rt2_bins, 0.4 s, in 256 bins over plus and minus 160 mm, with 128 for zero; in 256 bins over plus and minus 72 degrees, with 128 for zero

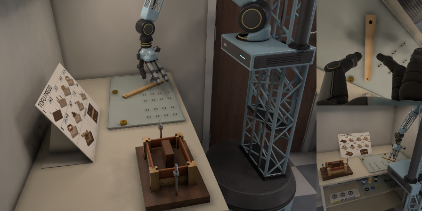R 575 -171 74, 1 0 -100, -54 84 0, 43, tips 0 -34 176, 30 122 159, 0 32 178, -30 125 157. Camera 752 1290 687, -13 -87 -48, -98 18 -4

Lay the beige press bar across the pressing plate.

0 127 127 106 128 128 128 183 128 128 128 128 128 128 128 128 128 128 128 128
